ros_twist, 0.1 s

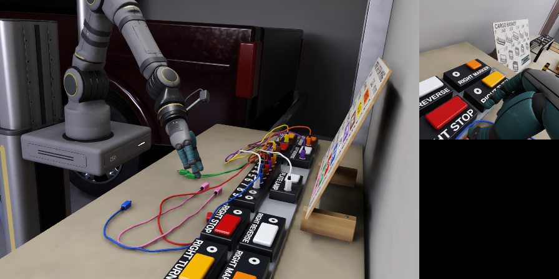R 509 -215 140, 47 11 -88, 27 -96 3, 16, tips 13 21 105, 13 62 105, 6 36 62. Base. Camera 777 -897 432, -33 90 -29, 93 36 6

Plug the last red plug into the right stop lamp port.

twist: {linear: {x: -0.003, y: -0.144, z: -0.169}, angular: {x: 0.02, y: 0.33, z: -0.27}}
gripper: {position: 0.012}
thumb: {thumb_x: 0.000, thumb_y: 0.011, thumb_z: 0.000}
index: {index_x: 0.000, index_y: -0.034, index_z: -0.001}
middle: {middle_x: 0.000, middle_y: 0.000, middle_z: 0.000}
cmd_vel: {linear: {x: 0.000, y: 0.000}, angular: {z: 0.00}}
